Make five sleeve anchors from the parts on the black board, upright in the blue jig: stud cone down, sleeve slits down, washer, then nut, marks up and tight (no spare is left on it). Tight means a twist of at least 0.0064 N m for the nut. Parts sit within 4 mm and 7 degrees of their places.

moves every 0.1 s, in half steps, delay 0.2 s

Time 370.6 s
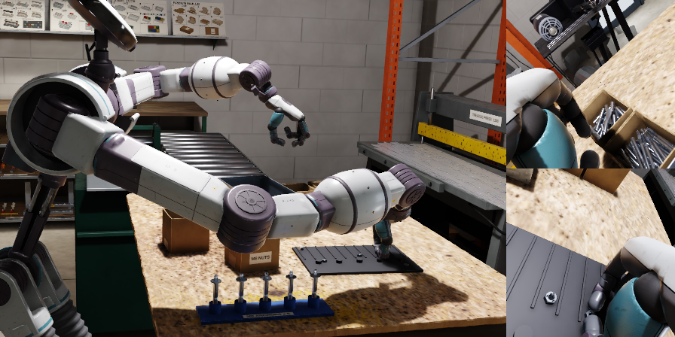C512 R591652682499600497504503600000t525543633i528570635m509554591e499604601 L532598789500600500400500500008t524462633i526421636m509446593e411557854

Rt500504499m500500496
Ri501496498m500500496
R500498500m500500496
R500494500
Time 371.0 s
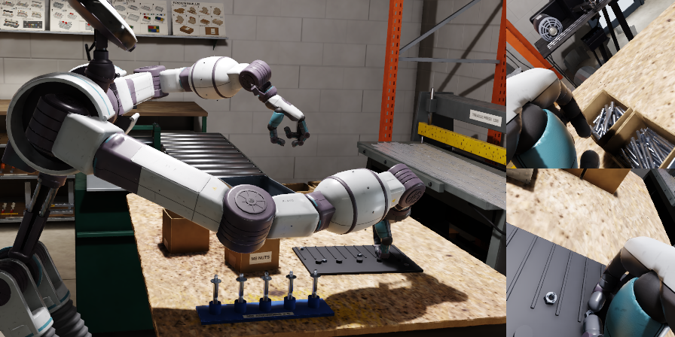C512 R591652682499600497504503600000t524543633i527570636m509553585e499604601 L532598789500600500400500500008t524462633i526421636m509446593e411557854

R500488500m500500496
R500482500
R499470499
R497454497m500502498
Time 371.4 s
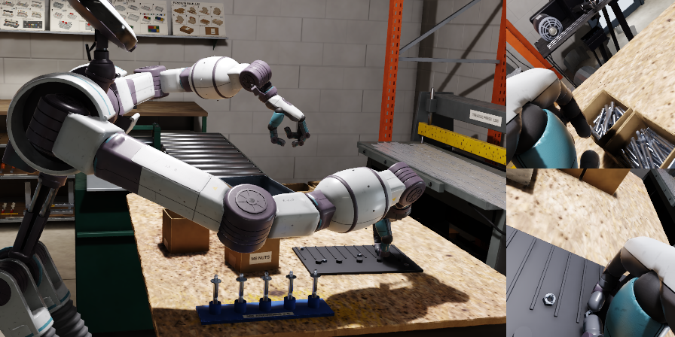C512 R591650682499600497504503600000t524543633i527570636m509554581e499604600 L532598789500600500400500500008t524462633i526421636m509446593e411557854

R489432488
R475412474500500503500
R460402458498500504500e493466443
R448404447500500506500e487466433
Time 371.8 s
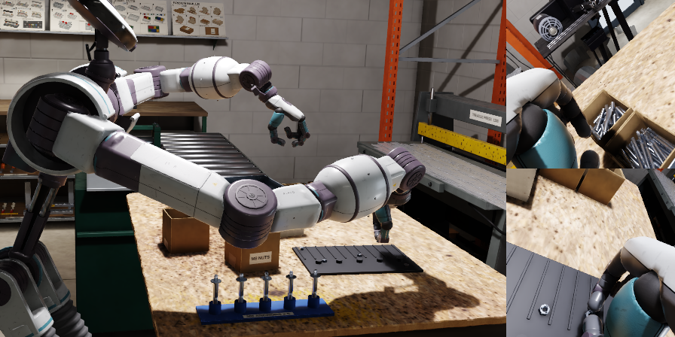C512 R588636679499600497504503600000t524543633i527570636m509555579e499599596 L532598790500600500400500500008t524462633i526421636m509446593e411557854

R436424434500500506500
R423454424500500506500
R414482414500500506500
R411494411501500507500
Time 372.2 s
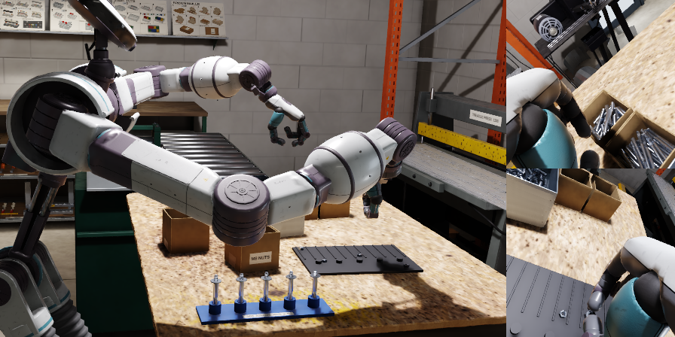C512 R575620666497600496505504600000t524543633i527570636m509556579e493595579 L532598789500600500400500500008t524462633i526421636m509446593e411557854

R409498409500500508500e432508402
R409502409
R411502411498500507500
R409502412
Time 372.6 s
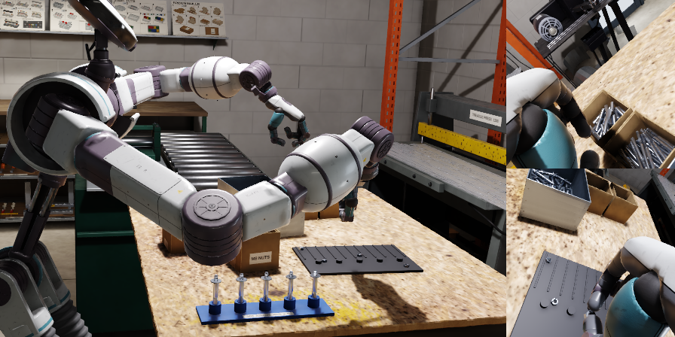C512 R556619647495600496505505600000t524543633i527570636m509556579e479598558 L532598789500600500400500500008t524462633i526421636m509446593e411557854

R411500411500502506500
R409502409501502507500
R409502409500500508500e405478419
R408502411e402468422
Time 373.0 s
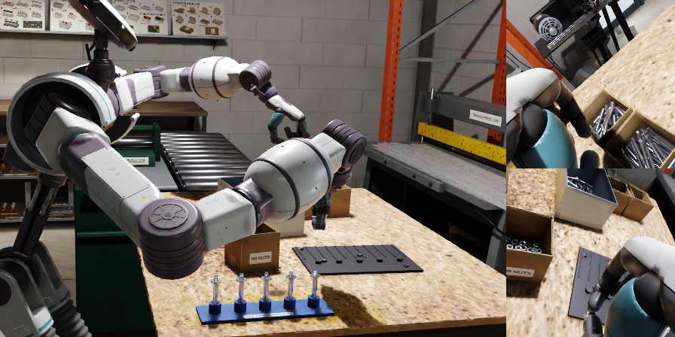C512 R537619629492600495506505600000t524543633i527570636m509556579e460597539 L532598789500600500400500500008t524462633i526421636m509446593e411557854

R408500411498500507500
R408502411
R411500411500500506500
R409502409501500507500
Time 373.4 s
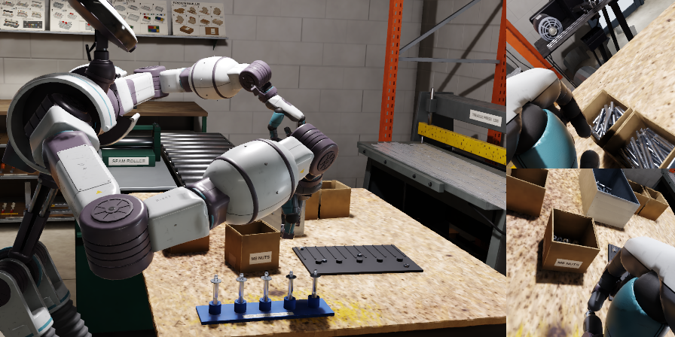C512 R517619610489599494505506600000t524543633i527570636m509556579e438590524 L532597789501600500400501500008t524462633i526421636m509446593e411557854

R411500411500500508500
R412500412
R422510423498502507500
R438522437500502508500
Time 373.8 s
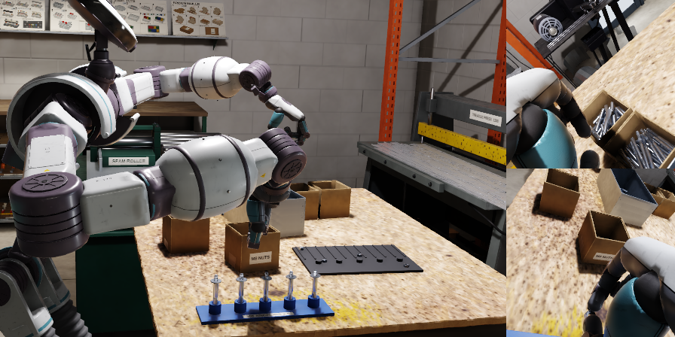C512 R498619592486599494505506600000t524543633i527570636m509556579e413575513 L532597789500600500400500500008t524462633i526421636m509446593e411557854

R462534459
R485540481498500504500
R496534496
hold
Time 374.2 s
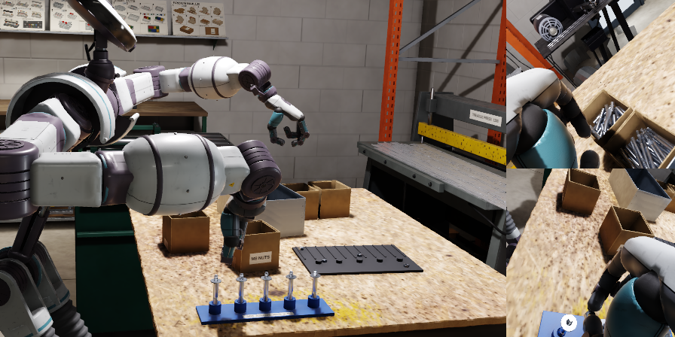C512 R488625583483598494506507600000t524543633i527570636m509556579e401564511 L532597789501600500400501500008t524462633i526421636m509446593e411557854

R500504500
hold
R500500500
R497500500500500497500
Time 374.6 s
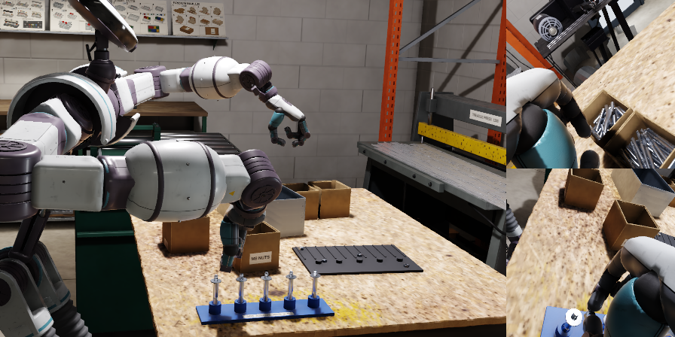C512 R488627583482598494506507600000t524543633i527570636m509556579e402565511 L532597789500600500400500500008t524462633i526421636m509446593e411557854

R493502501502502493500
R489502502503502492500
R487500504
R489502502
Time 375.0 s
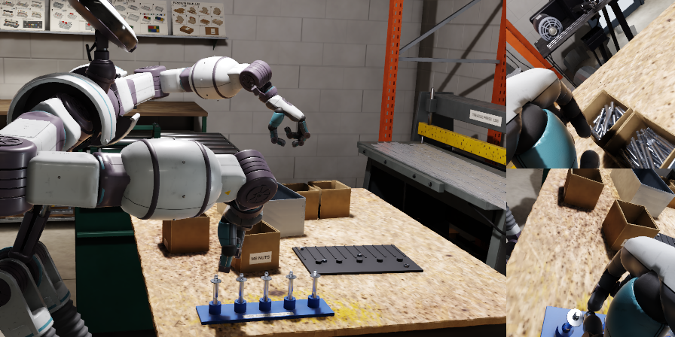C512 R488628583486599495507506600000t524543633i527570636m509556579e398561511 L532598789500600500400500500008t524462633i526421636m509446593e411557854

R491504503
R494506503
R494506503t502504499
R494504500
